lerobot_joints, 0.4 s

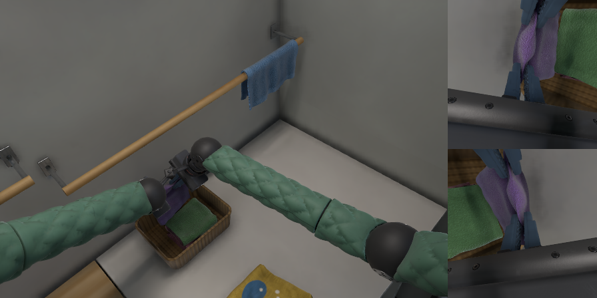R joints 44 -10 -43 56 33 -58 -87, 921 310 164, 34 52 -78, 70 41 58, 7. L joints 78 52 -112 94 33 -42 12, 882 377 162, 62 5 -79, -71 -41 -58, 8. Torso joints 936. Base. Camera 130 243 1037, 71 -9 -70, -21 -97 -10
{"right_j1.pos": 43.5, "right_j2.pos": -10.1, "right_j3.pos": -42.8, "right_j4.pos": 56.5, "right_j5.pos": 33.4, "right_j6.pos": -58.2, "right_j7.pos": -87.2, "right_grip.pos": 7, "left_j1.pos": 78.2, "left_j2.pos": 51.5, "left_j3.pos": -112.4, "left_j4.pos": 93.5, "left_j5.pos": 33.2, "left_j6.pos": -42.4, "left_j7.pos": 12.1, "left_grip.pos": 7, "t1.pos": 935.8, "forward.pos": 0.0, "left.pos": 0.0, "turn_left.pos": 0.0}

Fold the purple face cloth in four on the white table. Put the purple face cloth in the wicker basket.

{"right_j1.pos": 41.7, "right_j2.pos": -8.9, "right_j3.pos": -43.4, "right_j4.pos": 58.5, "right_j5.pos": 33.2, "right_j6.pos": -59.7, "right_j7.pos": -86.7, "right_grip.pos": 4, "left_j1.pos": 77.4, "left_j2.pos": 51.3, "left_j3.pos": -113.4, "left_j4.pos": 94.5, "left_j5.pos": 32.7, "left_j6.pos": -42.1, "left_j7.pos": 14.4, "left_grip.pos": 5, "t1.pos": 934.7, "forward.pos": 0.0, "left.pos": 0.0, "turn_left.pos": 0.0}
